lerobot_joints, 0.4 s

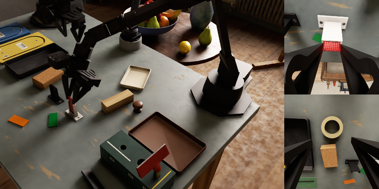R joints 61 25 71 2 86 62, 283 -52 142, -5 0 -100, 2 100 0, 66. L joints 47 23 92 -27 44 57, 462 134 74, 49 -6 -87, 12 99 0, 27. Camera 847 665 641, -62 -43 -65, -60 80 5
{"right_j1.pos": 60.9, "right_j2.pos": 24.8, "right_j3.pos": 70.9, "right_j4.pos": 2.3, "right_j5.pos": 85.7, "right_j6.pos": 61.8, "right_grip.pos": 100, "left_j1.pos": 47.2, "left_j2.pos": 23.2, "left_j3.pos": 92.5, "left_j4.pos": -27.5, "left_j5.pos": 44.4, "left_j6.pos": 56.9, "left_grip.pos": 42}

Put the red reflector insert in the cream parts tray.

{"right_j1.pos": 60.9, "right_j2.pos": 24.8, "right_j3.pos": 70.9, "right_j4.pos": 2.3, "right_j5.pos": 85.7, "right_j6.pos": 61.8, "right_grip.pos": 100, "left_j1.pos": 47.2, "left_j2.pos": 21.0, "left_j3.pos": 89.3, "left_j4.pos": -25.2, "left_j5.pos": 49.4, "left_j6.pos": 53.4, "left_grip.pos": 39}
